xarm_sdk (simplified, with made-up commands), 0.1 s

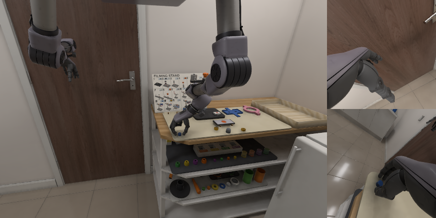R 214 -189 27, 0 0 -100, 26 97 0, 30, tips 15 25 124, 23 70 125, 5 70 125, -11 40 65, -27 38 59. L 592 424 272, 0 0 -100, -100 0 0, 96, tips 15 12 123, 26 -105 124, 5 -106 125, -16 -106 122, -40 -102 103. Base. Camera -480 37 471, 91 -17 -38, -19 -98 1
right.set_servo_cartesian([213.9, -189.4, 27.1, 179.9, 0.2, 165.2])
right.set_gripper_position(265)
right.move_thumb(15.4, 25.0, 123.8)
right.move_index(22.5, 69.6, 125.0)
right.move_middle(5.0, 70.3, 124.6)
right.move_ring(-11.3, 40.1, 65.0)
right.move_little(-27.1, 37.9, 59.0)
left.set_servo_cartesian([592.4, 424.5, 272.1, -180.0, 0.0, -90.0])
left.set_gripper_position(850)
left.move_thumb(15.0, 12.0, 123.1)
left.move_index(25.9, -105.4, 124.4)
left.move_middle(5.0, -106.2, 125.3)
left.move_ring(-16.1, -106.4, 121.7)
left.move_little(-39.7, -102.0, 103.2)
base.move(0.0, 0.0, 0.0)

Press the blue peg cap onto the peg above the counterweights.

right.set_servo_cartesian([213.8, -189.4, 27.5, 180.0, 0.2, 165.2])
right.set_gripper_position(280)
right.move_thumb(15.0, 23.3, 124.6)
right.move_index(22.7, 70.7, 125.4)
right.move_middle(5.0, 70.8, 125.5)
right.move_ring(-11.3, 40.1, 66.7)
right.move_little(-27.1, 36.9, 59.4)
base.move(-0.1, 0.0, 0.0)
